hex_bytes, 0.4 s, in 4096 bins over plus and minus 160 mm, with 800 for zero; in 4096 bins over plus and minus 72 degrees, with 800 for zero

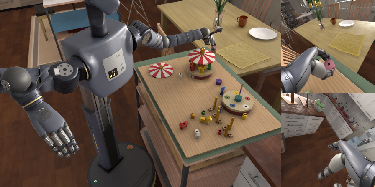R -272 574 441, 0 100 0, 76 0 -65, 96, tips 15 -12 123, 21 106 124, 4 106 125, -13 107 122, -28 104 102. L 496 926 1506, 40 91 -7, -19 1 -98, 31, tips 15 -22 124, 24 -67 125, 6 -68 125, -10 -40 60, -21 -39 55. Base. Camera 1903, -4 67 74, 100 5 0

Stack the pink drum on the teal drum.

8008008008008008000008008008008008008008008008008008008008008008009F3BBB6267CA7F986FD588007E07FA7FF80C7FD80180E7FD8017FB7EF7F87F27DD800800800
